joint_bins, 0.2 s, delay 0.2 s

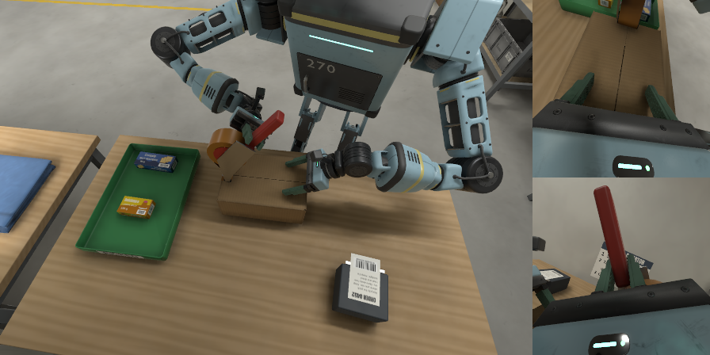R joints 99 50 -111 130 -67 -64 -95, 478 -89 1050, 76 54 37, 26 -77 58, 22. L joints 68 38 -66 121 -126 45 1, 431 -7 879, 27 -78 -57, -94 -33 0, 90. Torso joints 423. Base. Camera 820 124 1520, -47 -25 -84, -45 89 -1

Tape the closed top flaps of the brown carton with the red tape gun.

124 118 129 128 133 124 114 0 133 133 131 127 144 123 117 209 128 128 128 128
